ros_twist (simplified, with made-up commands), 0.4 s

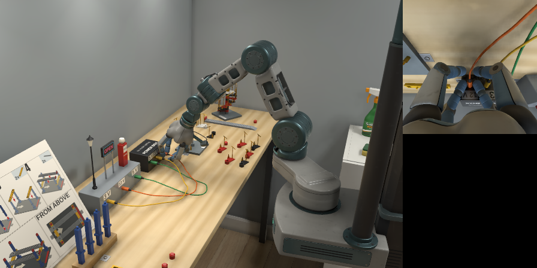R 611 -226 37, 45 -6 -89, 72 62 32, 28, tips 0 -24 158, 23 0 157, 0 23 157, -23 0 157. Base. Camera 145 1154 780, 22 -89 -41, -97 -25 2

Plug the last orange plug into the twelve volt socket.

twist: {linear: {x: -0.054, y: 0.039, z: 0.077}, angular: {x: 0.01, y: 0.09, z: 0.00}}
gripper: {position: 0.046}
thumb: {thumb_x: 0.000, thumb_y: -0.011, thumb_z: -0.001}
index: {index_x: 0.013, index_y: 0.000, index_z: -0.001}
middle: {middle_x: 0.000, middle_y: 0.012, middle_z: 0.000}
ring: {ring_x: -0.011, ring_y: 0.000, ring_z: 0.000}
cmd_vel: {linear: {x: -0.001, y: 0.000}, angular: {z: -0.001}}
